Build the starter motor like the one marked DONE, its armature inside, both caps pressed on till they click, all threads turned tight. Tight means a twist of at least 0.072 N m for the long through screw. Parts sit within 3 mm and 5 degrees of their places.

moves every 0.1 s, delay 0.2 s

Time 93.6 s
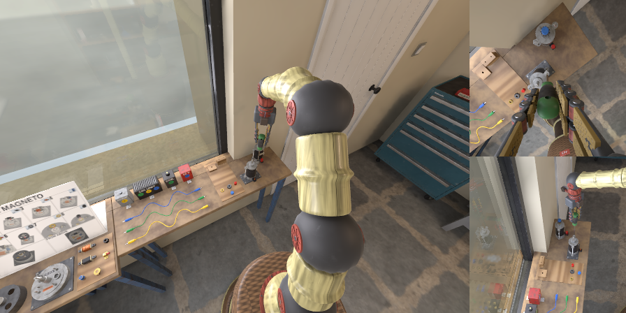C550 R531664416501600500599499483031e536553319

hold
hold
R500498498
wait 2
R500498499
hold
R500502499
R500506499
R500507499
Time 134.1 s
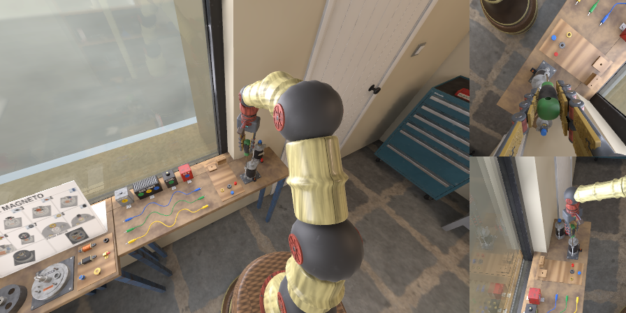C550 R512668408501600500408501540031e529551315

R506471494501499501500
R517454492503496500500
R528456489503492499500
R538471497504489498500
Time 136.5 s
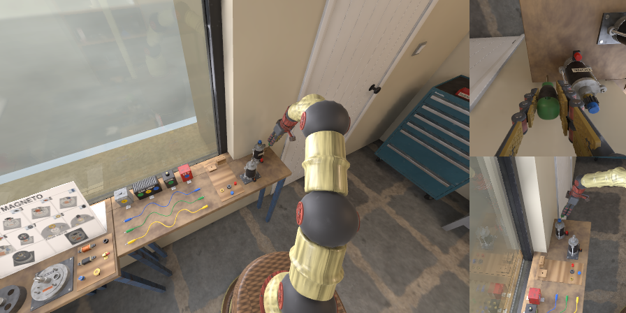C550 R557700449484594530411500454031e554577340

R507512483495500498500
R507514482495500497500
R506515482494500497500
R506514483494500497500
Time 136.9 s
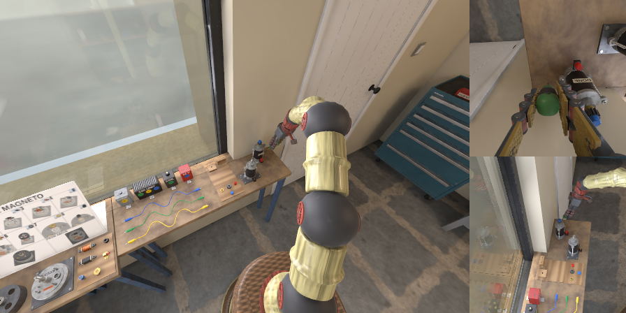C550 R560704444486595527411500454031e554578340

R507513483494500497500
R507514483495500497500
R507514484495500497500
R506515485495500497500
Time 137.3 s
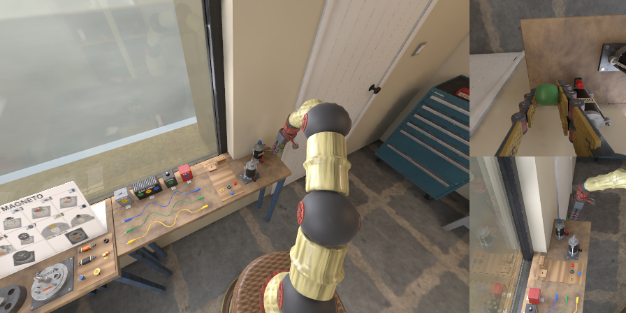C550 R563710437490598519411500454031e555579340

R506516487494500497500
R505518488494501497500
R504518490495500497500
R504518490495500497500
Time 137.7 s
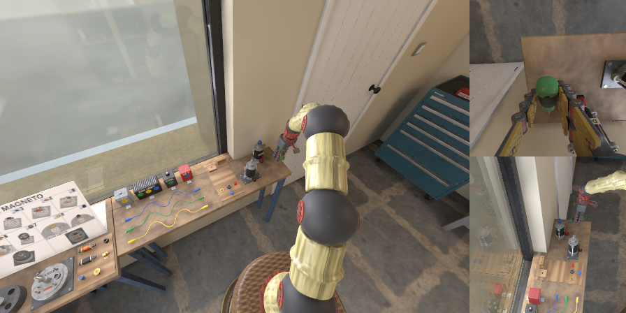C550 R566718432493599512411500454031e556583343

R503519490495500497500
R503520492495500497500
R502520494495500497500
R501515496496500498500
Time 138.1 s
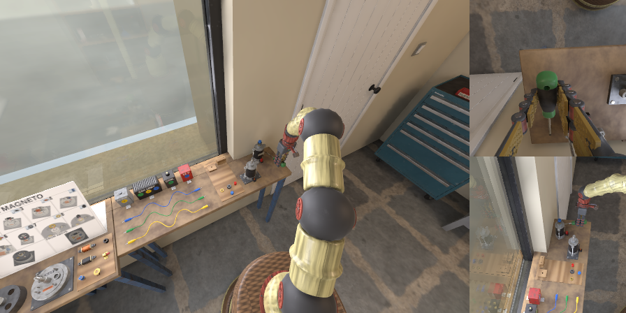C550 R568726428497600505411500454031e556589346

R500510496497500498500
R500505497
hold
hold
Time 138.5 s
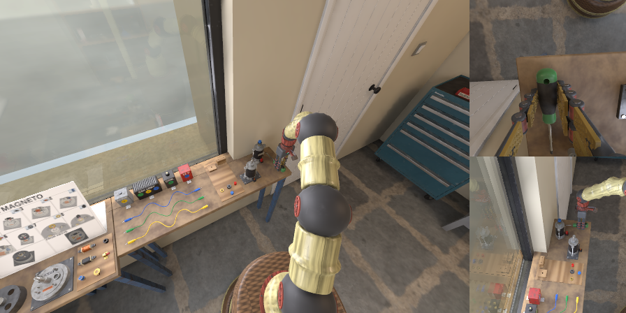C550 R568733426500600501411500455031e555593349

hold
R499500499
R499501499500500500519
R499501499
hold
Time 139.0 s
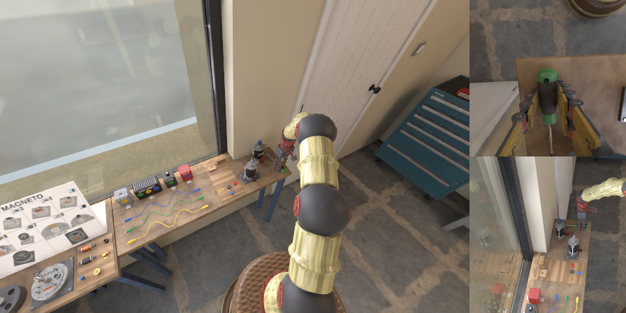C550 R568734427500600500411500455031e556594349

hold
hold
hold
hold
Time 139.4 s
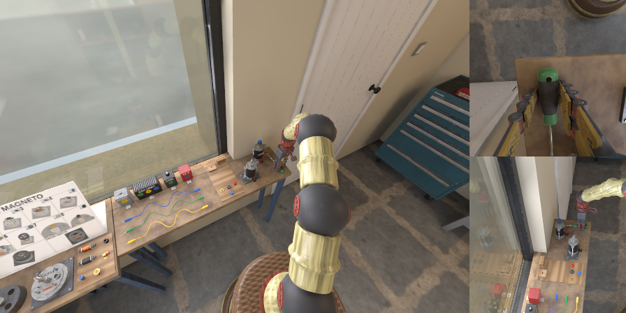C550 R568734427500600500411500455046e555594349

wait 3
R499498499
hold
hold
R499483498
R499469495500501500497
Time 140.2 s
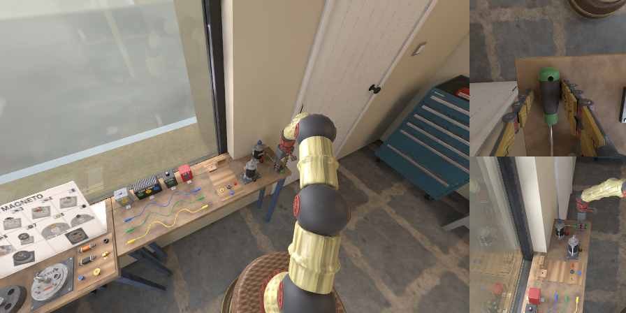C550 R568734427500600500411500455050e555594349

R495464482500503500497
R489472464500506500500
R478478458500509500496
R467482460499511500496
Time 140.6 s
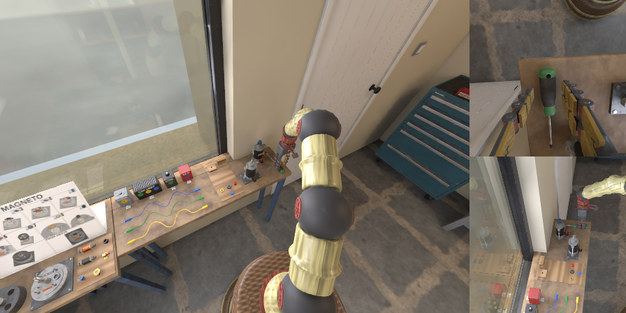C550 R567724421500600500410500457049e554582341

R459487464499513500500
R455491467499514500500
R453493469499514500500
R452494471499515501495
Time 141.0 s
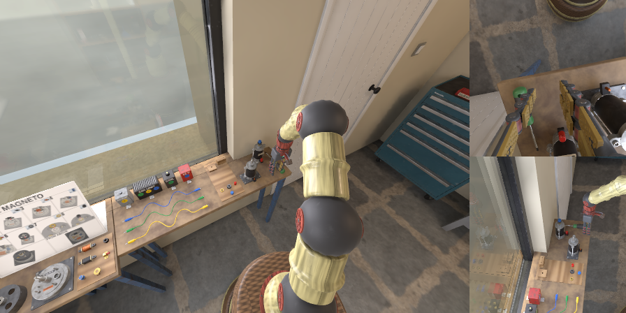C550 R553717406500600501404500473043e545570333

R451495473500516501500
R451496474500516501496
R450498476499516500500
R449499478499516501500
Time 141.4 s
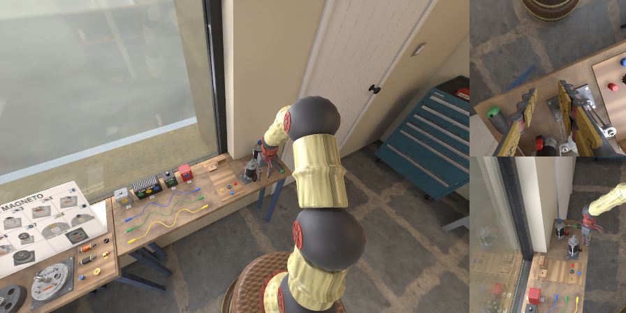C550 R533716394500600501400500496037e535565326

R448500481500515501500
R448502482500515501500
R447504485500514501500
R447507489499513501500
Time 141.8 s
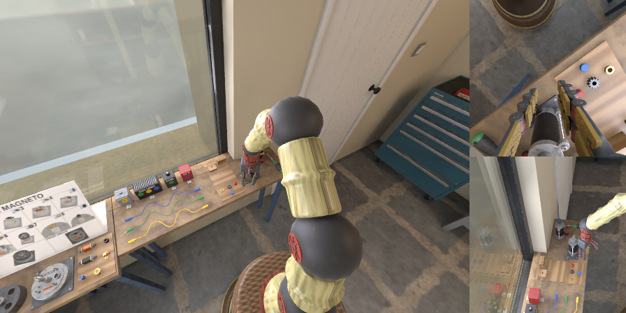C550 R511716386501600501402500519036e523563322

R448510496499512501500
R452514502500510501500
R463515509500507501500
R477514513500505501500
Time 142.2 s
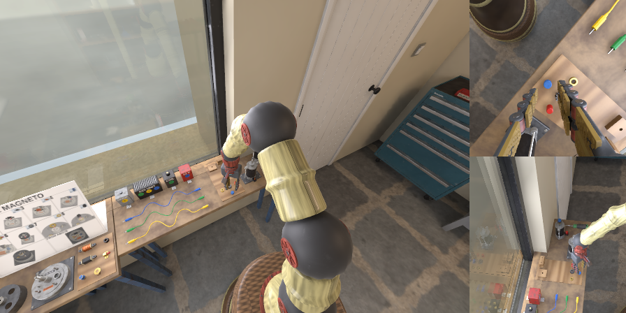C550 R489720383501600500407501537036e511568324

R490507510
hold
R501497500
hold
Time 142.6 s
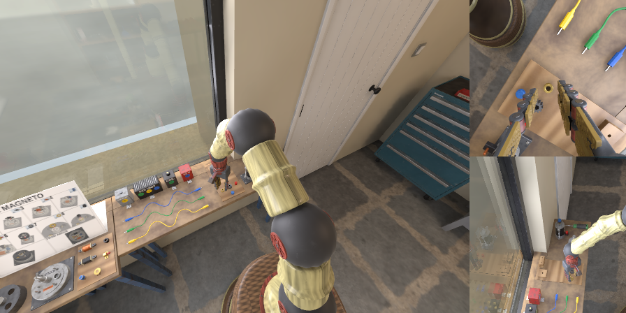C550 R480725386501600500409501543036e508573326

hold
hold
R502499501
R503499501
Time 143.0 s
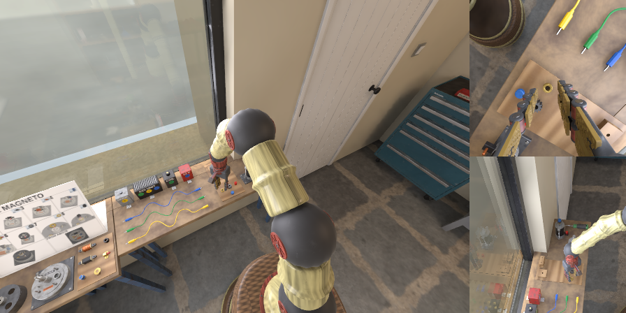C550 R480725386500600500409500542036e507573327

hold
hold
hold
R501508499500500500497
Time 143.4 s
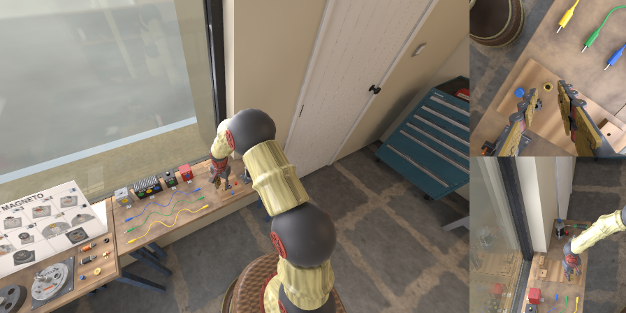C550 R480725387500600500409500542036e508573327

R501518499500500500495
R501521498
R501515499
R501507499
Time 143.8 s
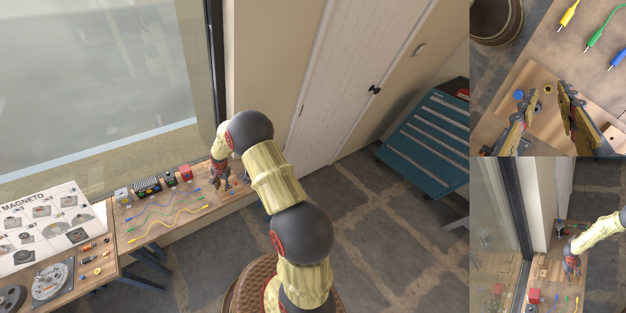C550 R480730387501600500409501542036e506577330

hold
R502500499500500500477
hold
hold
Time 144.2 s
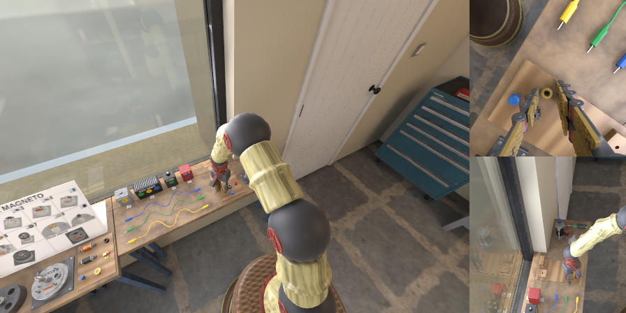C550 R480733387500600500409500542030e506579331

R502500498
hold
hold
hold
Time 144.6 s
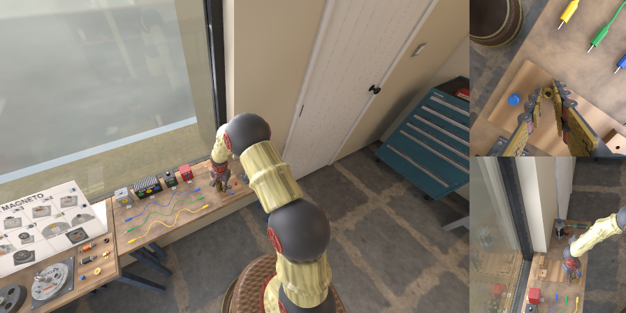C550 R480733387500600500409500542018e506579331

hold
R505482501
R510464504
R518453511
R527454514
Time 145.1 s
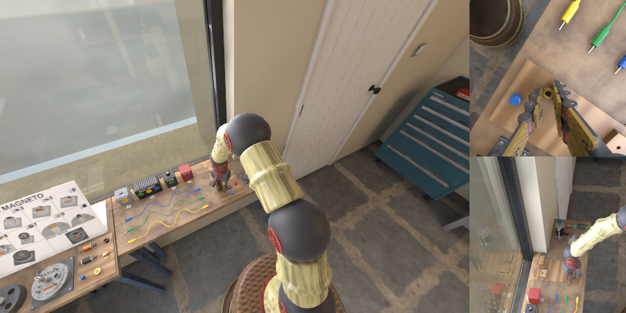C550 R481729387500600500409500542018e509574327

R531456519500499500500
R533459521
R535462522
R537463522
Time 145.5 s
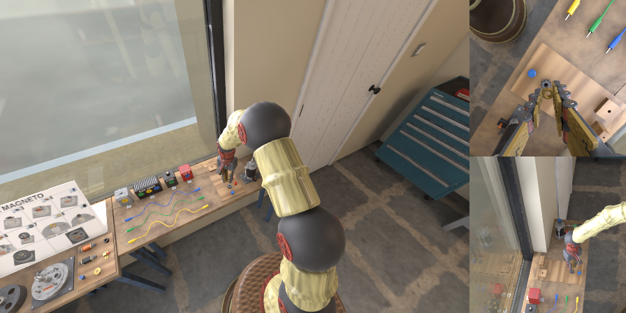C550 R492711394500600500409499541018e517565324

R538465522500499500500
R539467523
R539473523
R537480522500499499500
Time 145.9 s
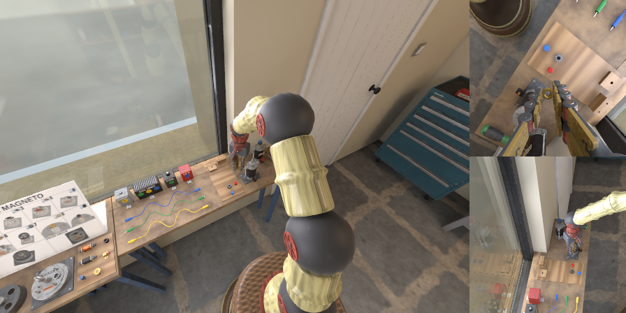C550 R507696403499600500409499540018e527560323

R529494516
R519505510
R509507504
R502501501
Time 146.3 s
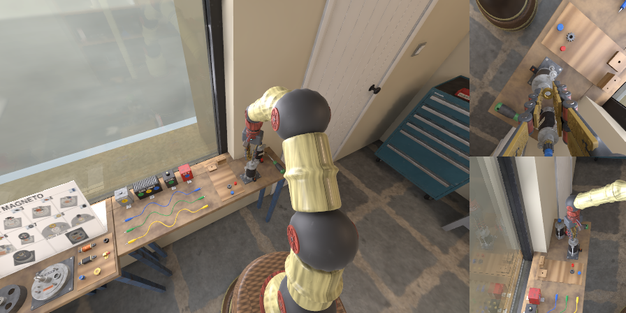C550 R520691411500600500408500540018e531562326

hold
hold
hold
hold
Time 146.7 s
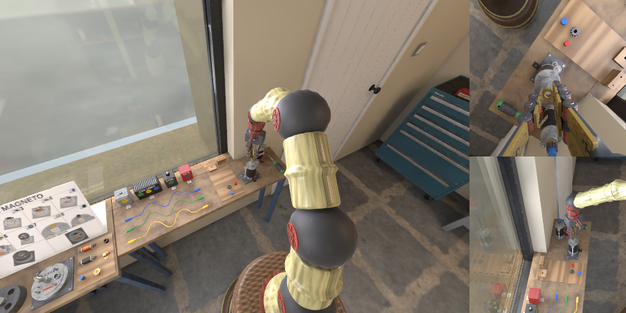C550 R522692412500600500408500540018e532562326

hold
R500498498
hold
hold
hold
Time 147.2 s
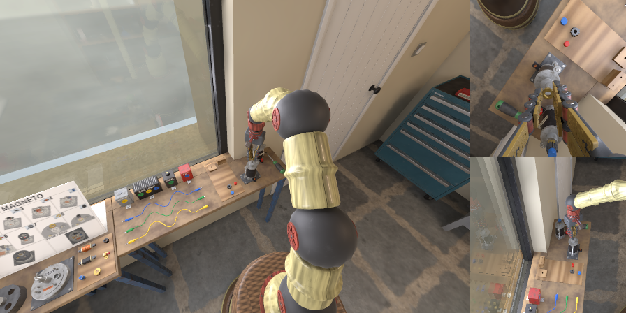C550 R522692412500600500408500540018e532562326

R501504498
R502509498
R502515498
R501517499
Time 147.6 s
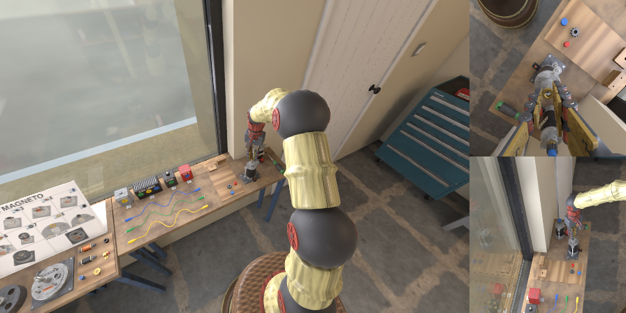C550 R522694412500600500408500540018e532563327

R500515499
R500510499
R500504498
R501501498
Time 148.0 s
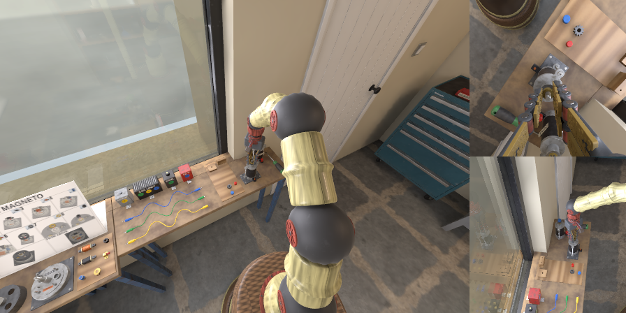C550 R522701412500600500408500540018e531566329

hold
hold
R501500498500500500511
hold
hold
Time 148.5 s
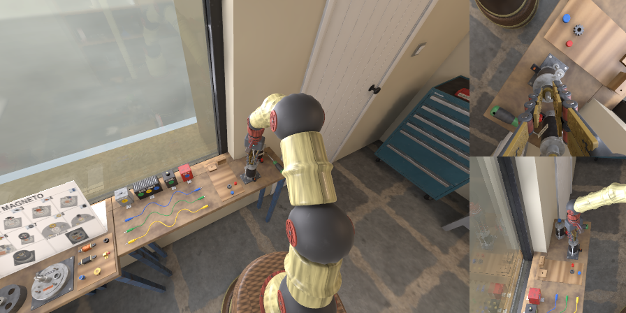C550 R522701412500600500408500540018e531566330

hold
hold
hold
hold
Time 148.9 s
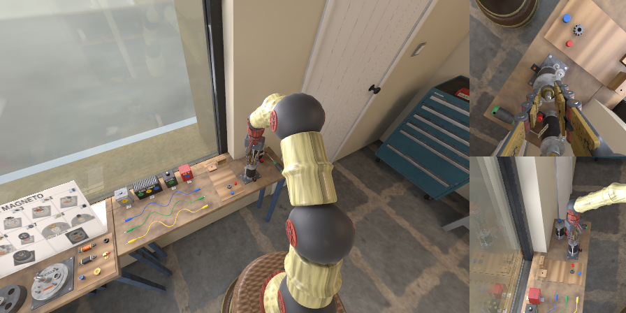C550 R522701412500600500408500540028e531566330

hold
R500486498
R499473498500500500503
R495468497
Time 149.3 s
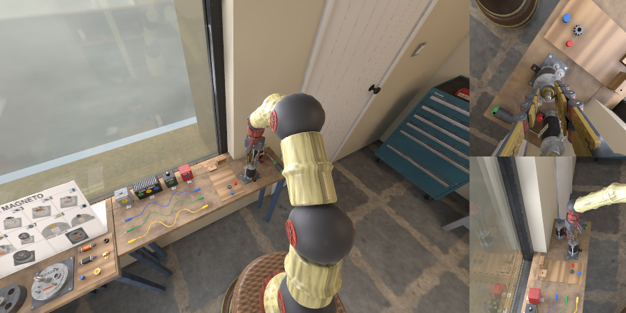C550 R522700411500600500408500540029e531565329

R490477491500500500505
R478494485500499500500
R468511479499498500503
R463523477
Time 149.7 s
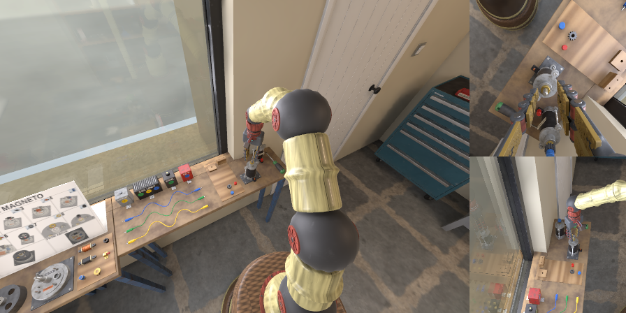C550 R517691409500600501408500539034e529560324

R464528477500498500504
R467533477
R470535479500498501500
R473539481500498501500
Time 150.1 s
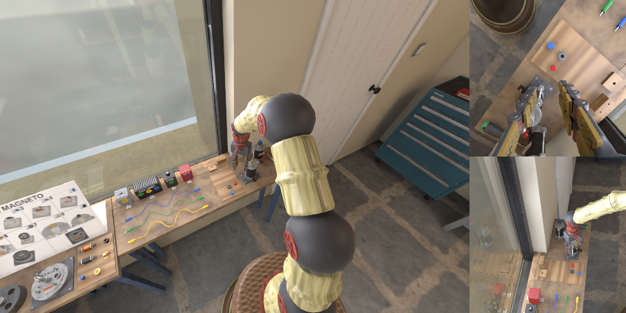C550 R502703399501600500407501537040e522563324

R476540484
R483536488500499501500
R491528493
R498515496
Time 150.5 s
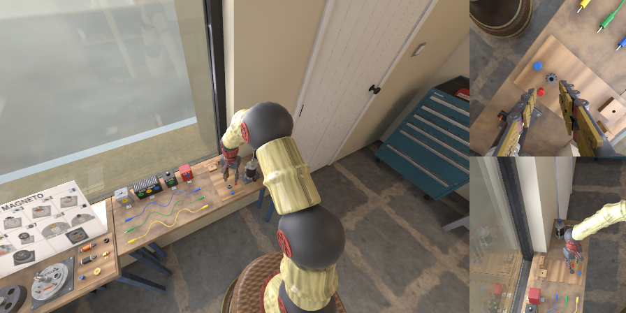C550 R491720393501600500406501535041e514571328

hold
R501497500
hold
R500500500
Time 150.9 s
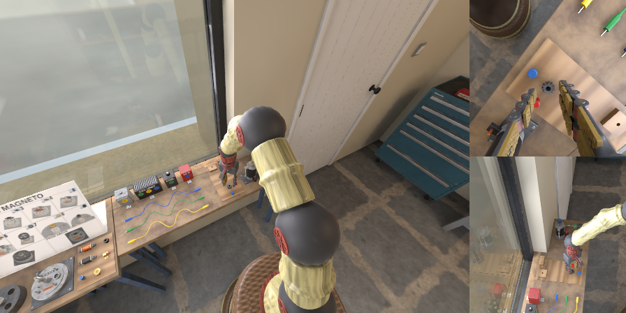C550 R490724392500600500406500535040e513573329

R501509501
R501518501500500500497
R501521500
R501516500
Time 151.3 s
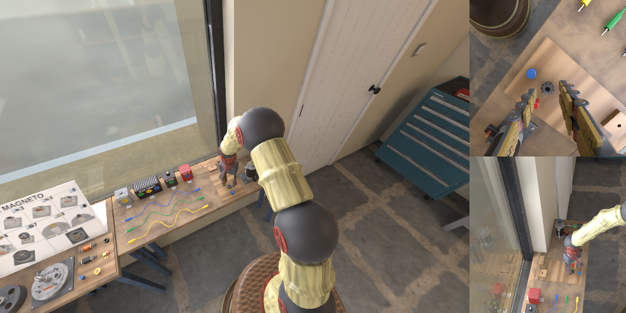C550 R490728393500600500406500535040e513576332

R502508499
Re496500508
hold
R501499499500500500475
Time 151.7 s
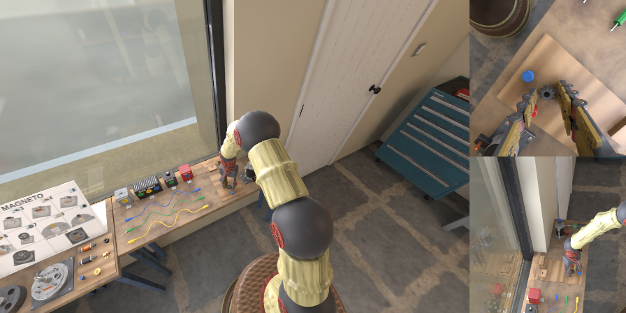C550 R490733393500600500406500535037e512579334

hold
hold
hold
hold
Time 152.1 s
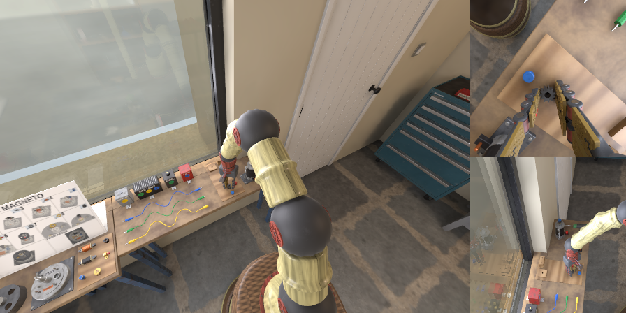C550 R490733393500600500406500534025e512579334

hold
hold
hold
R502482500500499500500
R505465502
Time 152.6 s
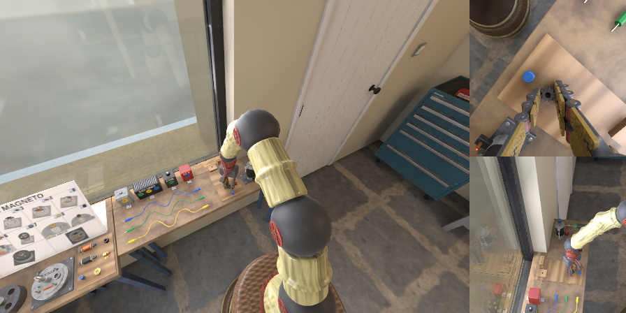C550 R490733393500600500406500535025e512579334

R510452506500498500500
R516452508500498500500
R521454512500498500500
R525457514500497500500
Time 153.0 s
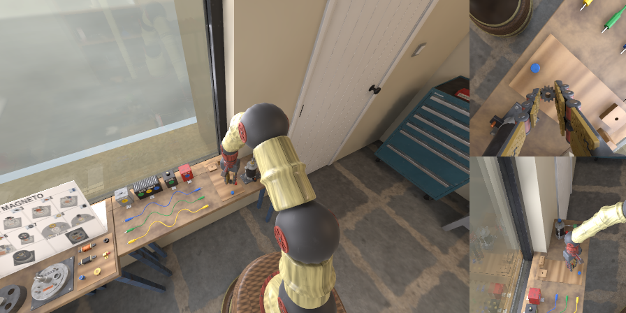C550 R494717395500600500405500532025e516569328

R528459516500497500500
R529461517500497500500
R531463518500497499500
R534467519500497499500
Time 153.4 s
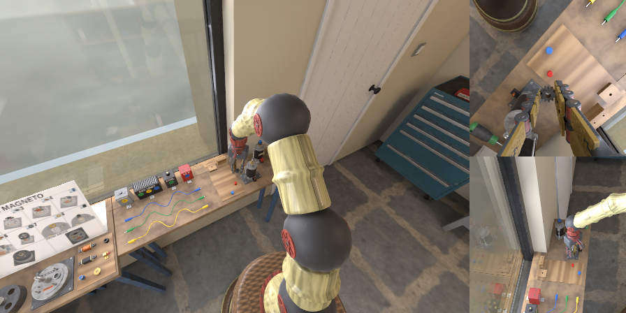C550 R505700401499600501404499528025e524561323

R534474520500497500500
R532483518
R523497513500499499500
R514508507500499499500
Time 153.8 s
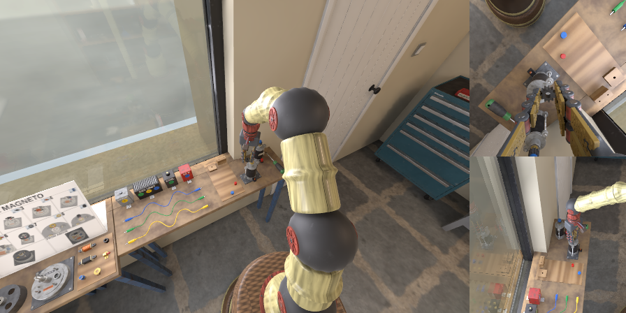C550 R518689410499600500403499524025e531559324

R506508502
hold
hold
hold
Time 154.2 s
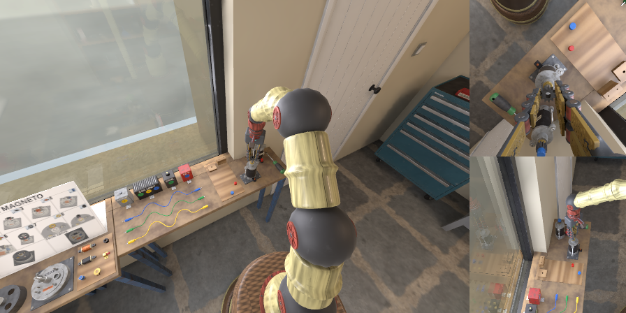C550 R522692411500600500403500523025e532561326

hold
R501503499
R501508499
R501512499
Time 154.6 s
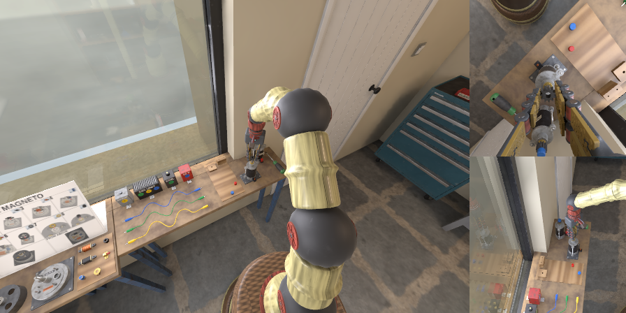C550 R522692412500600500403500523025e532561326

R500512499
R500511498
R500508498
R500504498
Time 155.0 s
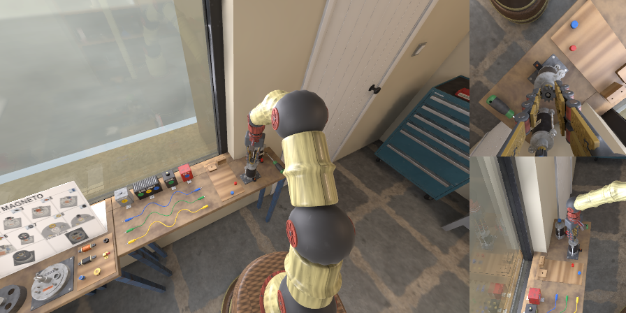C550 R522698411500600500403500523025e532564328

hold
hold
R500500498500500500511
hold
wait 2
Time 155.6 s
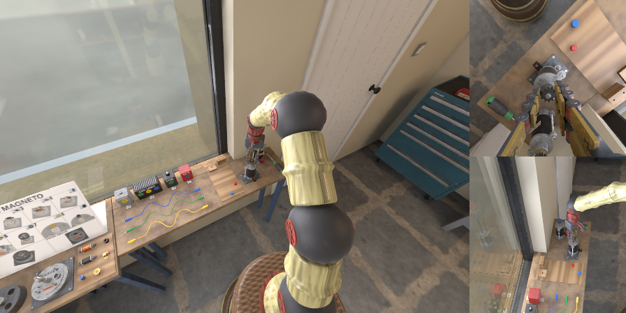C550 R522699412500600501403500523025e531564329

hold
hold
hold
R501498499
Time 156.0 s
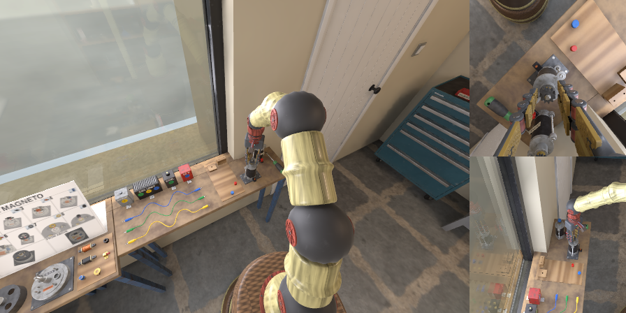C550 R522699411500600500403500523036e531564329

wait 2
R501485499
R499473497
R493474491
R485487482
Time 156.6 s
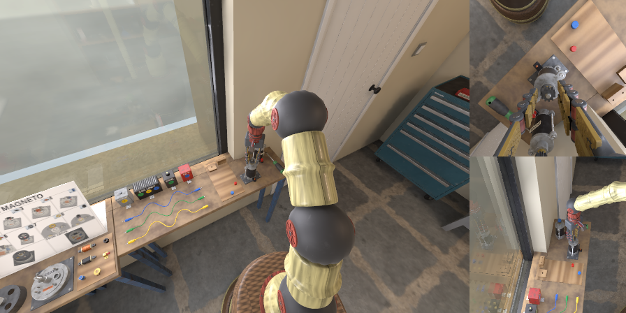C550 R522694411500600501403500523036e532561326

R477504475499499500500
R472517470499498500497
R470526468500498500500
R471529469
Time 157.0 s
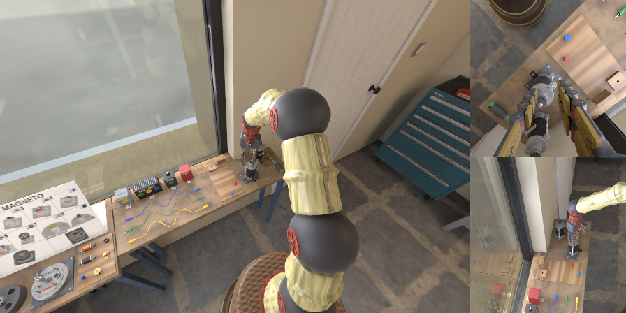C550 R513695402500600500402500522036e528559322

R474532470500498501500
R476534472
R479537474500498501500
R481538478
